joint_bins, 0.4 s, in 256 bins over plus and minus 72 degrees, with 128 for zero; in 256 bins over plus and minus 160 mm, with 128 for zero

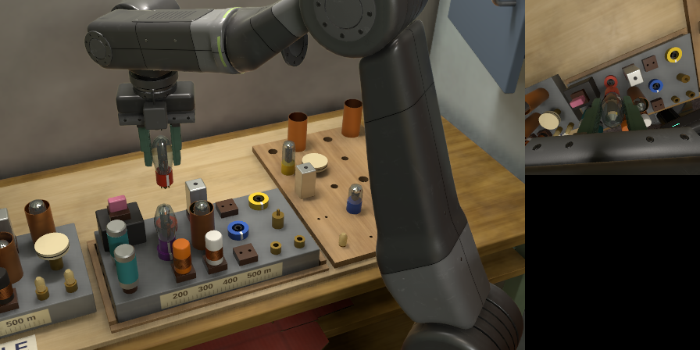R joints -29 30 73 0 77 54, 539 191 998, 0 -1 -100, -42 -91 1, 33. Torso joints 375. Base. Camera -268 468 1575, 70 -40 -59, -49 -87 1

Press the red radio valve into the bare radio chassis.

127 134 136 128 114 146 53 128 128 128 128
